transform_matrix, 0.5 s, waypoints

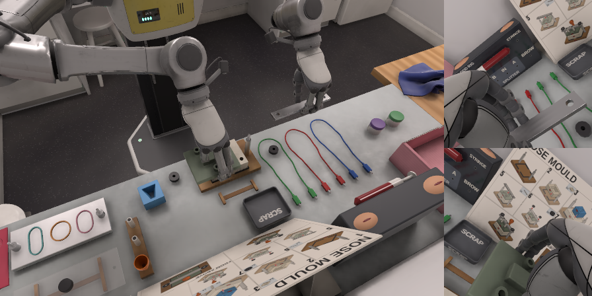R 653 -52 164, -1 0 -100, 100 1 -1, 86, tips 11 1 134, 26 103 136, 7 103 136, -11 47 60. L 590 239 159, 0 0 -100, -100 0 0, 19, tips 15 -32 134, 26 -67 136, 7 -67 135, -11 -47 60. Base. Camera 1002 -201 716, -53 26 -81, 42 91 1
right matrix: -0.013 1.000 -0.008 0.653 1.000 0.013 0.000 -0.052 0.000 -0.008 -1.000 0.164; gripper: 0.086; thumb: 0.011 0.001 0.134; index: 0.026 0.103 0.136; middle: 0.007 0.103 0.136; ring: -0.011 0.047 0.060
left matrix: 0.000 -1.000 -0.002 0.590 -1.000 0.000 -0.001 0.239 0.001 0.002 -1.000 0.159; gripper: 0.019; thumb: 0.015 -0.032 0.134; index: 0.026 -0.067 0.136; middle: 0.007 -0.067 0.135; ring: -0.011 -0.047 0.060
base: 0.000 0.000 0.000

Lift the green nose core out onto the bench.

right matrix: -0.006 1.000 -0.002 0.720 1.000 0.006 -0.001 -0.120 -0.001 -0.002 -1.000 0.120; gripper: 0.070; thumb: 0.008 0.015 0.135; index: 0.025 0.099 0.137; middle: 0.006 0.096 0.135; ring: -0.011 0.046 0.060
left matrix: 0.000 -1.000 -0.002 0.590 -1.000 0.000 0.001 0.239 -0.001 0.002 -1.000 0.160; gripper: 0.004; thumb: 0.014 -0.046 0.130; index: 0.025 -0.061 0.134; middle: 0.006 -0.061 0.133; ring: -0.011 -0.046 0.060
